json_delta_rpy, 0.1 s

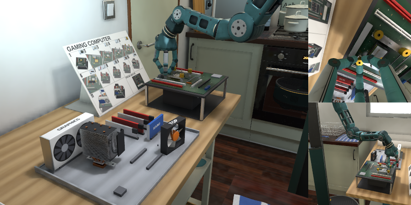R 435 -348 140, 0 1 -100, -84 54 0, 11, tips 0 -14 152, 12 7 152, -12 7 152. Base. Camera 487 760 488, 0 -91 -41, -100 0 0

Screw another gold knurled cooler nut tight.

{"arm": {"grip": 0.00, "thumb": {"thumb_x": 0.0, "thumb_y": -6.9, "thumb_z": 4.3}, "index": {"index_x": 7.2, "index_y": 4.6, "index_z": 6.0}, "middle": {"middle_x": -9.0, "middle_y": 5.7, "middle_z": 6.7}}}
